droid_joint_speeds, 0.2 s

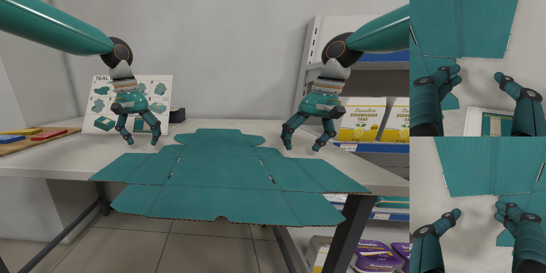R joints 103 59 -91 74 101 -65 -55, 627 -234 36, 13 11 -99, -1 99 11, 61, tips 0 -40 145, 12 40 148, -12 38 147. L joints 104 61 -91 76 99 -66 -52, 622 243 39, 14 -8 -99, -1 100 -8, 60, tips 0 39 145, 12 -39 147, -12 -38 147. Torso joints 431. Base. Head 5 18. Camera 196 8 190, 95 9 -30, 9 -100 0

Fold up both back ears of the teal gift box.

[-0.28, -0.05, 0.51, -0.48, 0.77, -0.08, -0.70, 0.52, 0.000, 0.000, 0.000, 0.000, -0.005, -0.004, 0.000, 0.000, 0.000, -0.30, -0.04, 0.51, -0.49, 0.81, -0.03, -0.73, 0.52, 0.000, 0.000, 0.000, 0.000, 0.007, -0.005, 0.000, 0.000, 0.000, 0.000, 0.000, 0.000, 0.00, 0.00, 0.00]
